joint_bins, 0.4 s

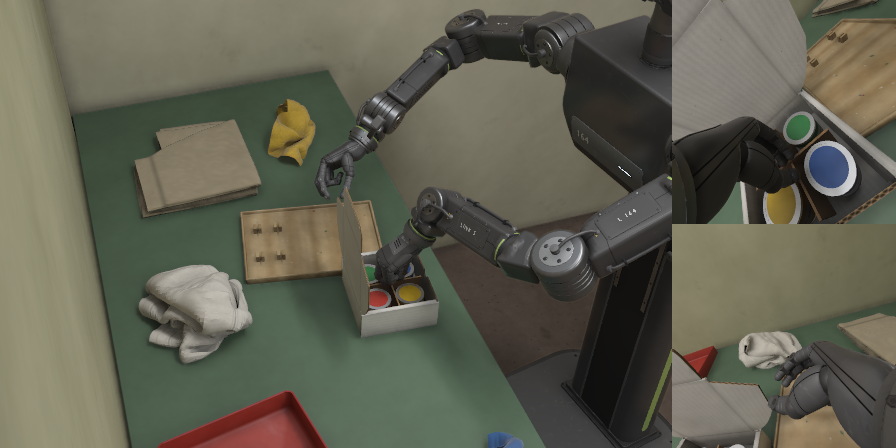R joints -6 68 -13 111 44 -23 91, 513 -321 179, 40 71 -59, 84 -53 -7, 18, tips 12 24 105, 20 55 105, 5 55 106, -8 34 56, -18 33 50. L joints 61 -3 -95 77 32 -71 77, 468 -150 69, -9 2 -100, -96 25 10, 10, tips 13 -27 104, 19 -50 104, 5 -49 105, -8 -34 56, -17 -33 50. Torso joints 803. Base. Camera 1160 945 1371, -34 -66 -67, -89 46 0

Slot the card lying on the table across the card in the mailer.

129 128 127 128 129 128 128 60 128 128 128 128 128 128 128 128 128 128 128 128 128 128 128 129 128 129 130 129 126 127 55 128 128 128 129 126 129 128 124 128 128 128 128 128 128 128 128 128 128 128
